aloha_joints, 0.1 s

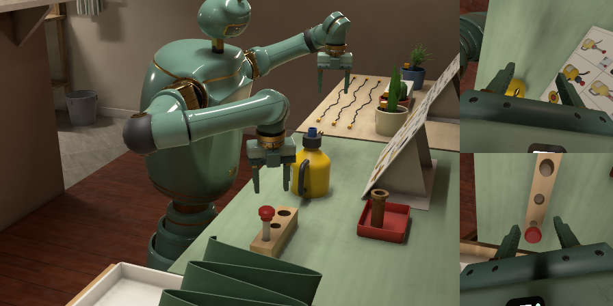R joints 121 81 -97 118 -115 116 -118, 413 -370 175, -1 12 -99, 89 45 5, 60. L joints 121 59 -80 120 162 -136 -140, 413 262 262, 0 1 -100, 97 24 1, 74. Torso joints 237. Base. Camera 801 -1543 743, -36 86 -36, 92 39 -1
[2.110, 1.035, -1.405, 2.094, 2.833, -2.375, -2.446, 0.67, 2.109, 1.415, -1.694, 2.059, -2.006, 2.028, -2.059, 0.54, 0.237, 0.000, 0.000, 0.000]

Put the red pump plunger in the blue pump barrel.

[2.117, 1.055, -1.416, 2.090, 2.845, -2.397, -2.447, 0.67, 2.120, 1.453, -1.716, 2.048, -2.149, 2.086, -2.196, 0.57, 0.237, 0.000, 0.000, 0.000]
